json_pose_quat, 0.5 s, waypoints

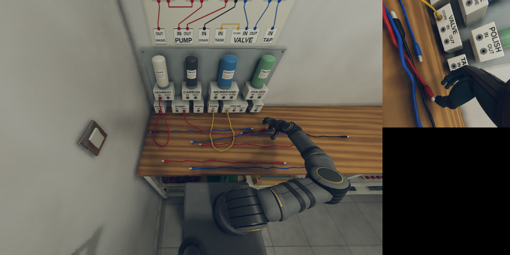R 553 -354 868, 31 -29 -91, 91 37 20, 27, tips 13 20 104, 20 59 105, 5 59 105. Base. Head 0 52. Camera 15 158 1537, 61 0 -79, 0 -100 0
{"arm": {"position": [0.553, -0.354, 0.868], "rotation": [0.214, 0.563, 0.798, -0.029], "gripper": 0.027, "thumb": [0.013, 0.020, 0.104], "index": [0.020, 0.059, 0.105], "middle": [0.005, 0.059, 0.105]}, "base": [0.000, 0.000, 0.000], "head": [-0.001, 0.909]}

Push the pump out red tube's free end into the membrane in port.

{"arm": {"position": [0.553, -0.351, 0.865], "rotation": [0.207, 0.562, 0.800, -0.039], "gripper": 0.022, "thumb": [0.013, 0.024, 0.104], "index": [0.020, 0.055, 0.105], "middle": [0.005, 0.055, 0.105]}}
